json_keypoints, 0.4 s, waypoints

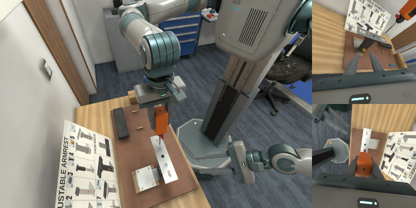R 608 103 393, -1 1 -100, 96 -27 -1, 42. L 513 255 213, 57 -58 -58, -21 -79 57, 43. Base. Camera 782 344 809, -37 -56 -74, -83 56 -1
{"right": {"points": [608.8, 102.4, 512.9, 578.3, 111.5, 393.1, 637.8, 94.8, 392.7]}, "left": {"points": [444.6, 324.0, 282.8, 506.6, 229.7, 231.2, 520.2, 279.7, 194.8]}, "base": [0.0, 0.0, 0.000]}

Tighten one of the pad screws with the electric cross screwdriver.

{"right": {"points": [610.3, 104.9, 506.0, 599.7, 109.1, 386.0, 620.3, 103.4, 385.9]}, "left": {"points": [444.4, 322.8, 283.3, 506.4, 228.5, 231.7, 520.0, 278.5, 195.4]}}
